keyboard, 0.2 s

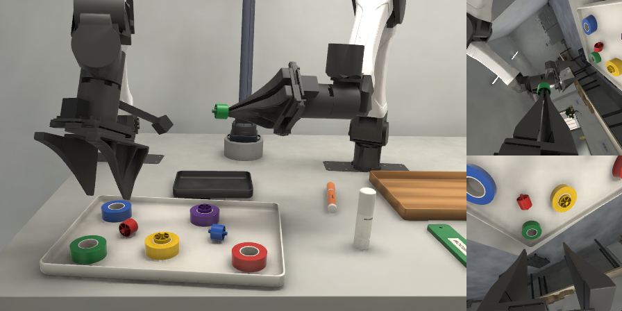R -176 248 590, -8 91 -41, 89 -12 -45, 67. L 5 158 712, -97 -6 -22, 11 73 -68, 4. Camera 1152, 1 31 95, 100 -2 0

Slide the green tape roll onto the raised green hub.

R> a20 f31 s8 i3 q4 j4 L> d1 w3 k2 e3 x4
